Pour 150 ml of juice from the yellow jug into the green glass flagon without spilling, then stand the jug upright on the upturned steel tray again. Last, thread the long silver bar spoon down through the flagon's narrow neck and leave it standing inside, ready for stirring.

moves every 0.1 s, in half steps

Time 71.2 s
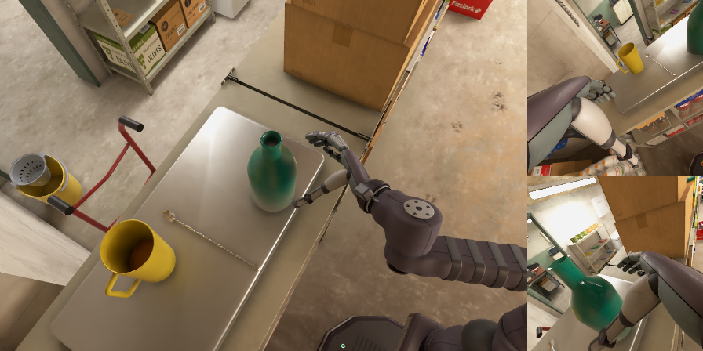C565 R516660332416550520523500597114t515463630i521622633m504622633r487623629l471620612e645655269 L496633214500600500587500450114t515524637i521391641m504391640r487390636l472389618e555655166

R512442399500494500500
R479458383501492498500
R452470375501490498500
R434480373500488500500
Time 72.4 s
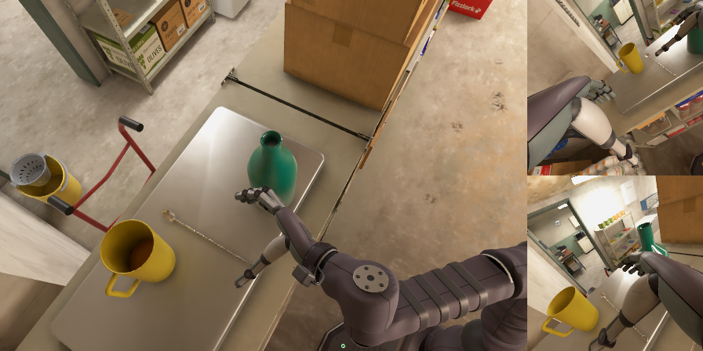C565 R480652294414551498498500600114t515463630i521622633m504622633r487623629l471620612e616659282 L496633214500600500587500450114t515524637i521391641m504391640r487390636l472389618e555655166

R354514512499470502500e364558534
R356514515499472502500e359566524
R362514513501474502500
R376514511501478502500
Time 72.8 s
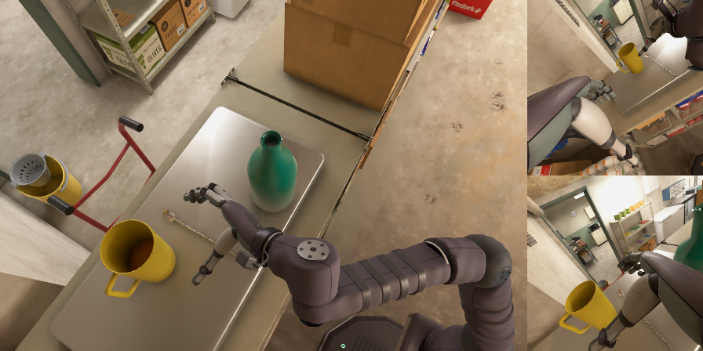C565 R461654295415551486484501599114t515463630i521622633m504622633r487623629l471620612e595668286 L496633214500600500587500450114t515524637i521391641m504391640r487390636l472389618e555655166

R392512505501484502500
R406510501501490502500
R423510498
R440508497
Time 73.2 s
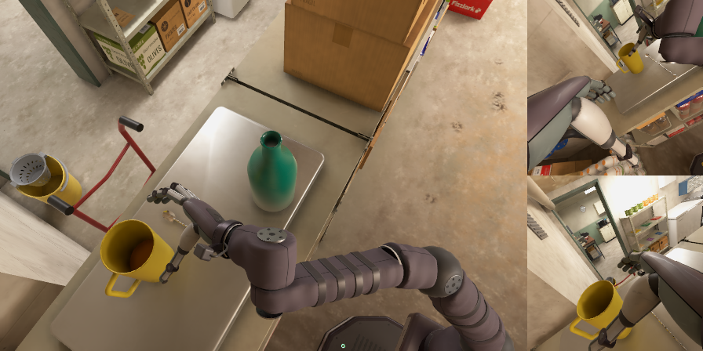C565 R442656296416550478475500597114t515463630i521622633m504622633r487623629l471620612e578677282 L496633214500600500587500450114t515524637i521391641m504391640r487390636l472389618e555655166

R461506497
R482502499500500500500
R494500498
hold
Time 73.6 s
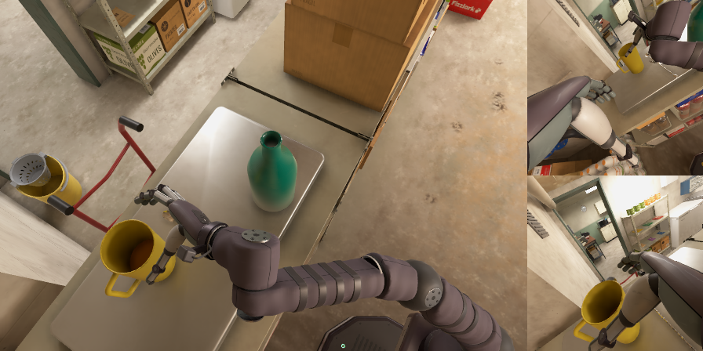C565 R437657295417551478474500597114t515463630i521622633m504622633r487623629l471620612e571681277 L496633214500600500587500450114t515524637i521391641m504391640r487390636l472389618e555655166

hold
hold
hold
R501506498499498502500t500503502i500499500m500499500r500496502l500499500
R494516498499496502500t500507504i500495502m500497501
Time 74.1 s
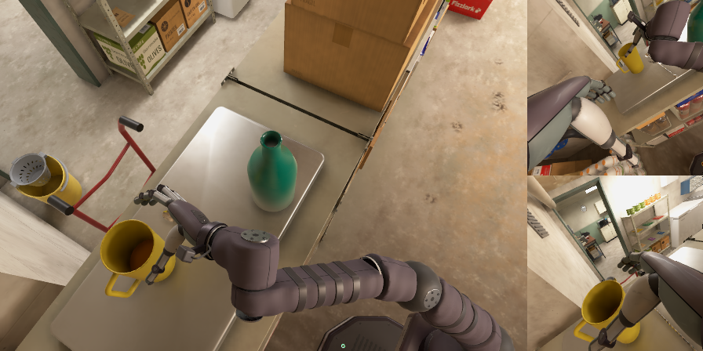C565 R437657295417550478474500597114t515464631i521622633m504622633r487622629l471619613e571681276 L496633214500600500587500450114t515524637i521391641m504391640r487390636l472389618e555655166

R486534498499494504500t500501501i500497502m500497502
R478548497499492504500t500503502i500498501m500499501
R472562496498490506500t500513506i500492502m500496501
R471568493498488506500t500503501i500496503m500496503r500496503l500499500e502520540
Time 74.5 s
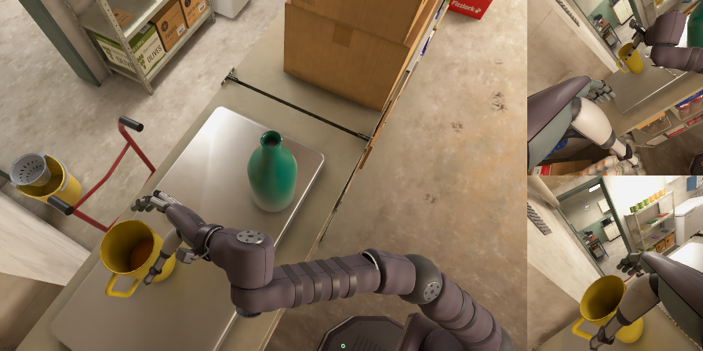C565 R433663295416549475471500596114t515471635i521616636m504618635r487619631l471616615e572682280 L496633214500600500587500450114t515524637i521391641m504391640r487390636l472389618e555655166

R475566494499490504500t500499499e501520538
R479560494499490504500t500496499i500500502m500497503r500496503
R481554494499492504500t500505502i500499499m500500499r500498501
R483550493499492504500t500501500i500499500m500499500
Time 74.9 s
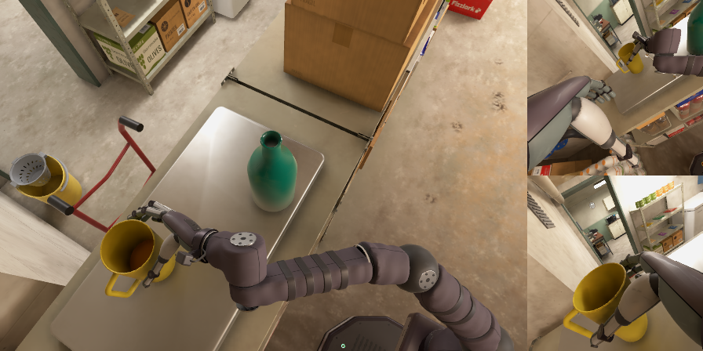C565 R429673293417547470466500594114t515473636i521613638m504614638r488614634l472611618e572684286 L496633214500600500587500450114t515524637i521391641m504391640r487390636l472389618e555655165

R487544496m500499501
R491536495498494501500
R495522496
hold
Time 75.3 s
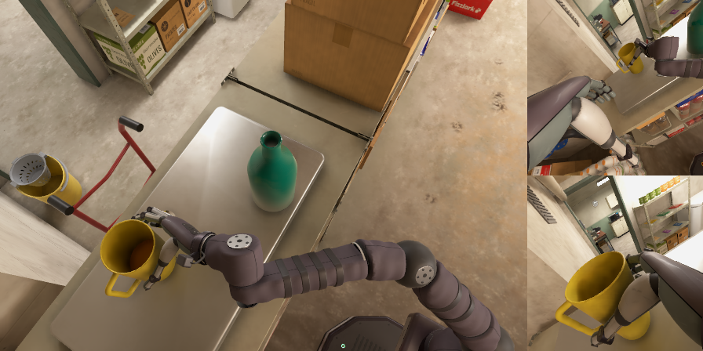C565 R427679293417546467463500593114t515472635i521613638m504613639r488614634l472611618e573686288 L496633214500600500587500450114t515524637i521391641m504391640r487390636l472389618e555655165

hold
R502500499t500502502i500495503m500494502r500494502l500494503
Rt500508504i500489502m500488502r500488502l500487502
Rt500511504i500488501m500488501r500489501l500487501
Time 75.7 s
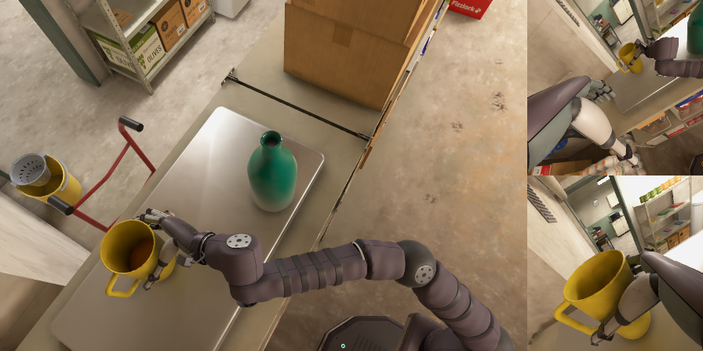C565 R427680293418546467463500593114t515475637i521608640m504607640r488607636l472603622e572686288 L496633214500600500587500450114t515524637i521391641m504391640r487390636l472389618e555655165

Rt500510503i500488500m500488500r500487500l500491499
Rt500495498i500487500m500488500r500488500l500490499
Rt500503501i500499500m500500501r500499500l500502500
Rt500524505i500495501m500499500r500499500
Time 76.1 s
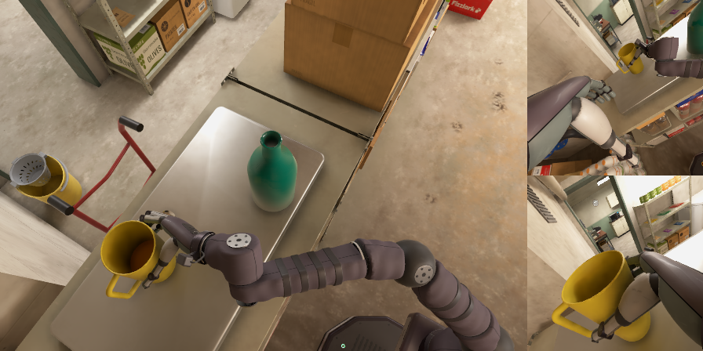C565 R427680293418546467463500593106t515476637i521596640m504597641r488597636l472591621e572686288 L496633214500600500587500450114t515524637i521391641m504391640r487390636l472389618e555655165

Rt501544506i500488501m500496500r500497500
Rt502549503i499476500m500488499r500493501
Rt501541501i499473499m500484498r501491501
Ri499472498m500483498l500499500
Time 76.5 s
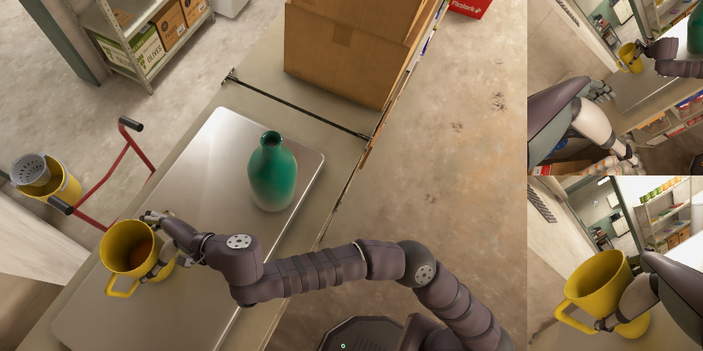C565 R427680292418546467462500593095t515490641i521599641m504600641r487601636l472597621e572686288 L496633214500600500587500450114t515524637i521391641m504391640r487390636l472389618e555655165

hold
Ri499472499
hold
hold
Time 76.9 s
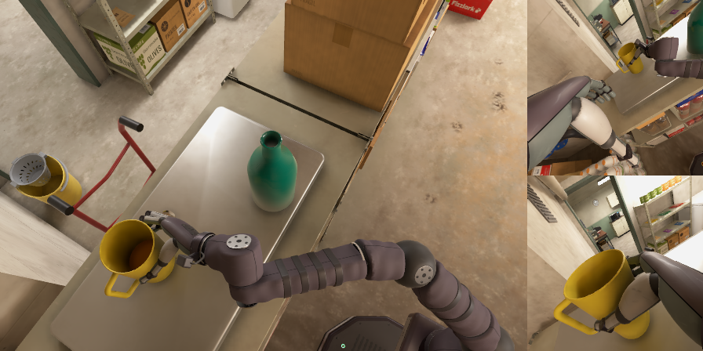C565 R427680292418546467462500593095t516490641i521599641m504600641r487600636l472596621e572686288 L496633214500600500587500450114t515524637i521391641m504391640r487390636l472389618e555655165

R508492500
R513482500
R523468499
R535452494501502502500
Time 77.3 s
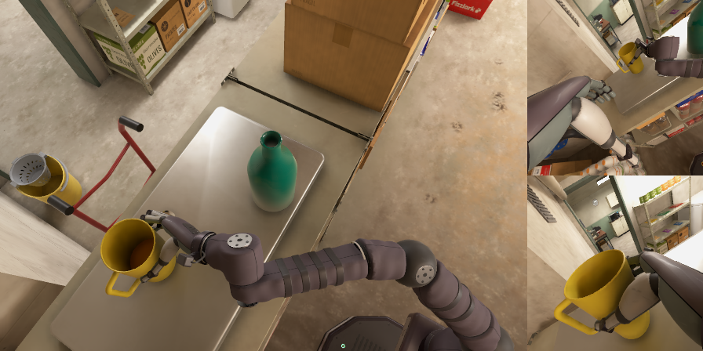C565 R428679293418546467463500593095t515490641i521599641m504600641r487600636l472596621e573685288 L496633214500600500587500450114t515524637i521391641m504391640r487390636l472389618e555655165

R553438489504504501500
R573432486506506502500
R596434487508508500500
R617436485513512500500e605432511
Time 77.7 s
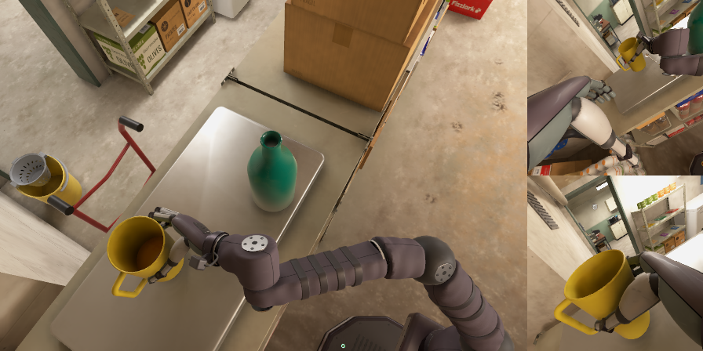C565 R435671292417546469465498594095t515490641i521599641m504600641r487600636l472596621e581678289 L496633214500600500587500450114t515524637i521391641m504391640r487390636l472389618e555655165

R634440486515514500500
R643440483517516499500t499540501
R647440484517516499500
R649440484520518498500
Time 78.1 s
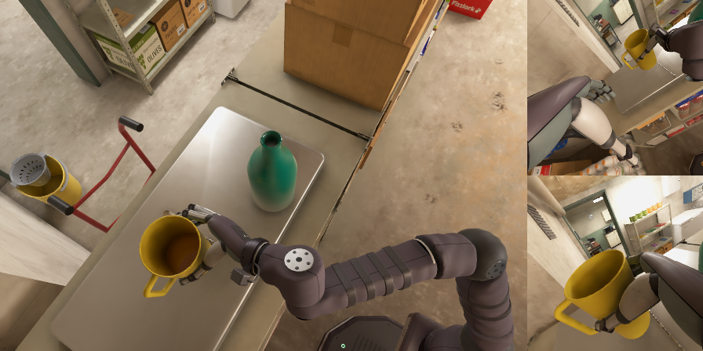C565 R456661290414548481473490596095t514490641i521599641m504600641r487600636l472596621e601667289 L496633214500600500587500450114t515524637i521391641m504391640r487390636l472389618e555655166

R649438491520518498500
R647436496521520498500
R645434504524520497500
R643432512526522495500
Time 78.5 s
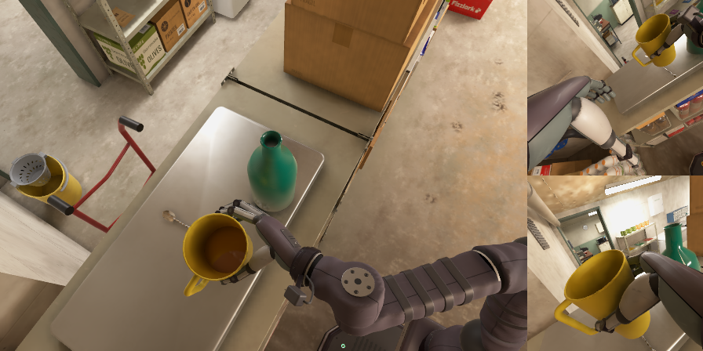C565 R478652289413550494482480596095t514490641i521599641m504600641r487600636l472596621e621658282 L496633214500600500587500450114t515524637i521391641m504391640r487390636l472389618e555655166

R640430521527522494500
R638428527529522494500
R635428537530524492500
R630428546532524491500
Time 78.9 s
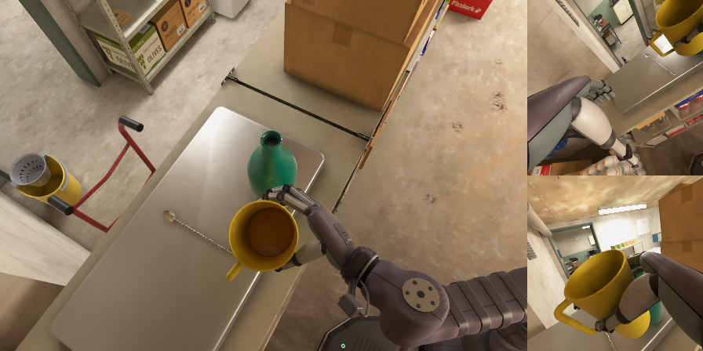C565 R499642294415552512493467594095t514490641i521599641m504600641r487600636l472596621e637655273 L496633214500600500587500450114t515524637i521391641m504391640r487390636l472389618e555655166

R624432558530526490500
R616438573531528488500
R607446589531528488500
R597452602531528488500
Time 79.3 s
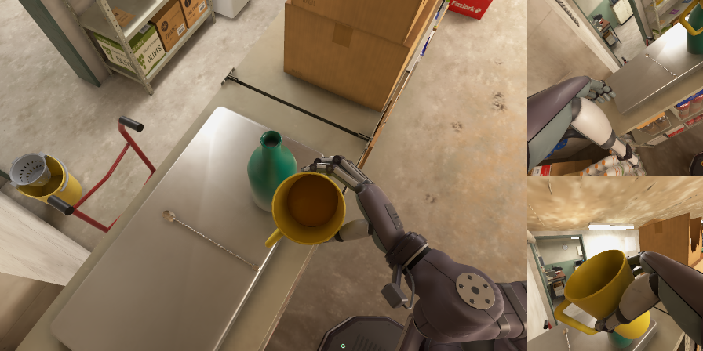C565 R517633305421553531503452588095t514490641i521599641m504600641r487600636l472596621e647654266 L496633214500600500587500450114t515524637i521391641m504391640r487390636l472389618e555655166

R584462617529528488500
R571468626527528487500
R559474631525528487500t500539501m501484499
R548480633525526487500
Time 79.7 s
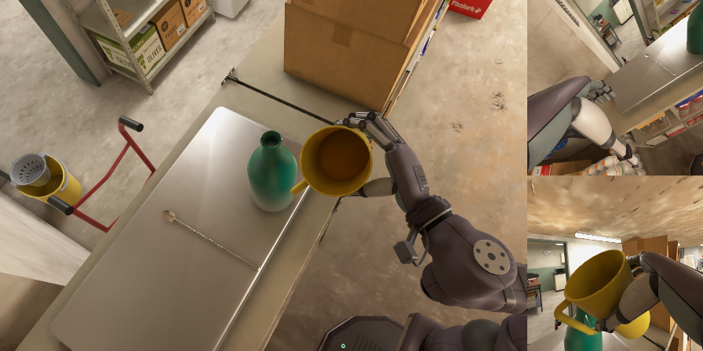C565 R528628322429552548511441580095t514490641i521599641m504600641r487600636l472596621e650655264 L496633214500600500587500450114t515524637i521391641m504391640r487390636l472389618e555655166

R532486631525524487500
R513492623525522487500
R489500614523520486500
R469504603523518486500
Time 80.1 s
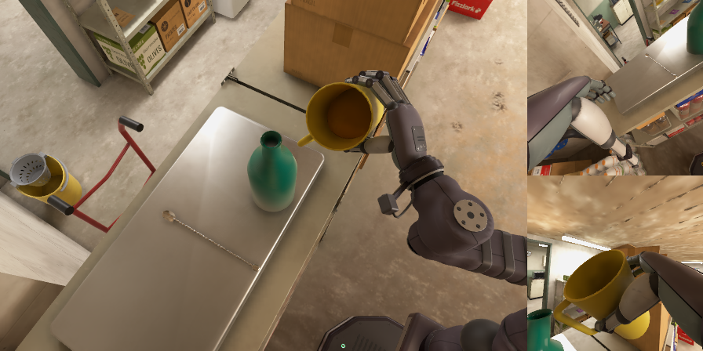C565 R532626345441550564516430569095t515489641i521598641m504599641r487600636l472596621e646655268 L496633214500600500587500450114t515524637i521391641m504391640r487390636l472389618e555655166

R449506587524516484500
R436506568524514482500
R431500536525510480500
R433496507524508482500
